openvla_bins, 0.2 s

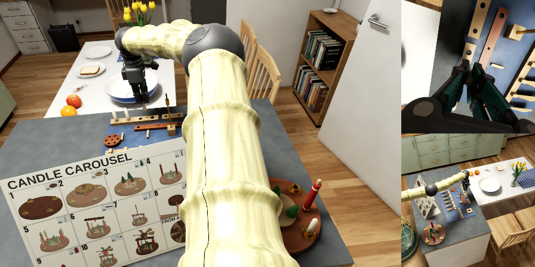R -230 -139 988, 4 73 69, 10 68 -73, 8. Base. Camera 698, -4 -73 -69

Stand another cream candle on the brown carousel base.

162 120 116 128 128 128 13 128 128 128
